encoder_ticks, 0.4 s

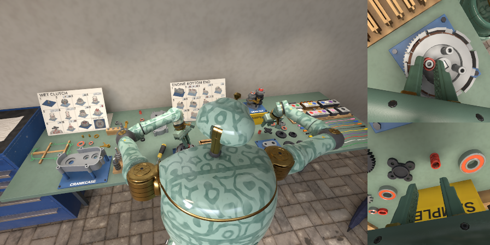R joints 96 81 -95 91 -116 74 -8, 510 -524 90, 34 -1 -94, 1 100 -1, 34. L joints 82 26 -78 98 130 -104 -32, 421 30 90, -29 -29 -91, -71 71 0, 17. Torso joints 303. Base. Camera -240 147 865, 74 -11 -67, -15 -99 -1
3137,2966,967,3086,727,2887,1954,34,2982,2341,1159,3165,3529,870,1685,17,303,0,0,2048

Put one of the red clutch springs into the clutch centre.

3137,2965,967,3085,727,2887,1954,34,2976,2341,1158,3165,3522,872,1681,0,303,0,0,2048
